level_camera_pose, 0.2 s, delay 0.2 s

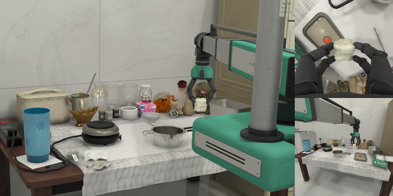R 236 406 1877, 0 100 0, -99 0 11, 40, tips 18 -28 146, 18 29 146, -18 29 146, -18 -28 146. Camera 552, 1 21 98, 100 -3 0
R559602719500600500401500511040t500500500i500500500m500500500r500500500

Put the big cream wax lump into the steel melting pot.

R542601699500600499402500482026t500515496i500479494m500479494r500521494
